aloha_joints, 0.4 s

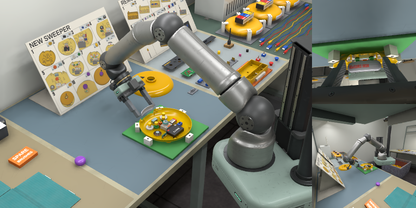R joints 59 55 -3 80 2 95 -1, 257 -388 53, -37 67 -64, -88 -48 0, 73. Torso joints 486. Base. Camera 764 989 1112, -30 -76 -58, -93 37 0
[1.032, 0.961, -0.050, 1.390, 0.034, 1.666, -0.020, 0.66, 0.486, 0.000, 0.000, 0.000]

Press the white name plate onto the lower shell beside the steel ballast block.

[1.031, 0.989, -0.051, 1.382, 0.035, 1.647, -0.021, 0.64, 0.486, 0.000, 0.000, 0.000]
